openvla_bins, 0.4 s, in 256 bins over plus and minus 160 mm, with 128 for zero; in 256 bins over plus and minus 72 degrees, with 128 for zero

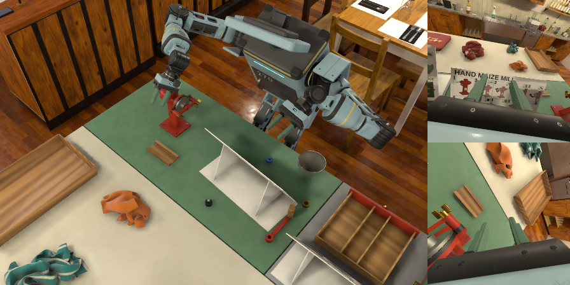R -243 -175 1765, -47 82 32, -70 -13 -70, 44. L 230 -40 1523, -74 67 -5, -60 -62 51, 49. Base. Camera 1501, 0 -65 -76

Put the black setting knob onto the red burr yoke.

128 128 128 128 128 128 103 128 128 128 128 128 128 113 131 130 130
